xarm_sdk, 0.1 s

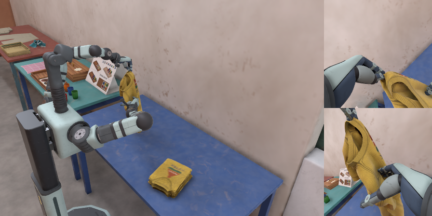R 490 47 319, -1 95 -30, 99 6 15, 81, tips 12 -11 103, 18 88 105, 3 90 106, -11 90 103. L 542 86 509, 34 0 -94, -94 1 -34, 0, tips 12 -35 104, 18 -42 105, 3 -39 105, -10 -38 102. Base. Camera -313 -1222 1151, 56 65 -51, 76 -64 2
right.set_servo_cartesian([489.7, 47.3, 318.8, 153.1, -70.2, 118.8])
right.set_gripper_position(850)
right.move_thumb(12.3, -10.5, 103.2)
right.move_index(17.7, 87.5, 104.8)
right.move_middle(3.1, 89.7, 105.6)
right.move_ring(-10.7, 90.0, 102.6)
left.set_servo_cartesian([542.3, 86.2, 509.1, -160.1, 0.4, -90.3])
left.set_gripper_position(0)
left.move_thumb(11.8, -34.7, 104.5)
left.move_index(18.2, -41.7, 105.4)
left.move_middle(2.8, -39.1, 104.7)
left.move_ring(-10.5, -38.2, 101.9)
base.move(0.0, 0.0, 0.0)

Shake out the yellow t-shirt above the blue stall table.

right.set_servo_cartesian([489.8, 47.5, 318.2, 153.2, -70.3, 118.2])
right.move_thumb(12.4, -10.6, 102.8)
right.move_index(17.6, 89.4, 103.9)
right.move_middle(3.2, 89.3, 105.4)
right.move_ring(-10.6, 90.2, 102.5)
left.set_servo_cartesian([542.3, 86.1, 509.3, -160.1, 0.4, -90.3])
left.move_thumb(19.0, -74.6, 77.4)
left.move_index(14.3, -15.0, 89.2)
left.move_middle(5.2, -27.2, 97.4)
left.move_ring(-10.3, -37.6, 102.6)
base.move(-0.1, -0.1, 0.0)
